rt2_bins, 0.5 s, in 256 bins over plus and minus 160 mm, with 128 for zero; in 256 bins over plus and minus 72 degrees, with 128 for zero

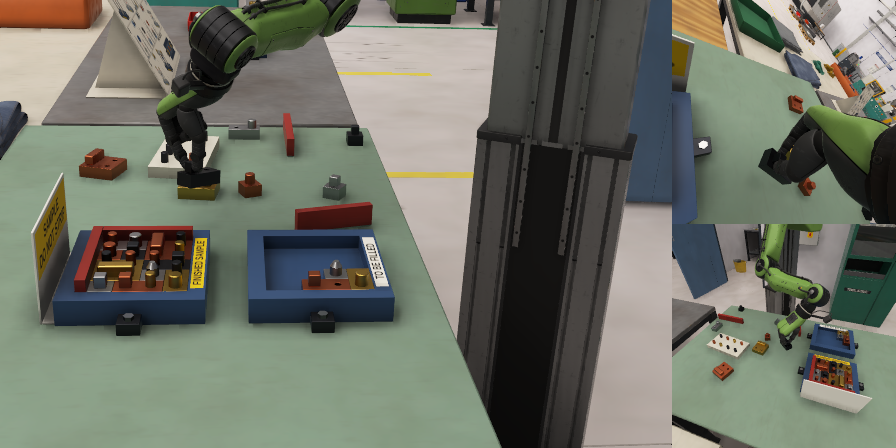R 360 -464 102, -15 9 -98, -36 -93 -3, 3, tips 15 33 124, 17 57 126, 6 45 62, -10 43 55. Base. Camera 1490 180 558, -86 -32 -39, -36 93 4

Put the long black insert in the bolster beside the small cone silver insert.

0 126 134 131 127 126 187 255 128 128 128 128 128 128 128 128 128 128 128 128 128 128 128
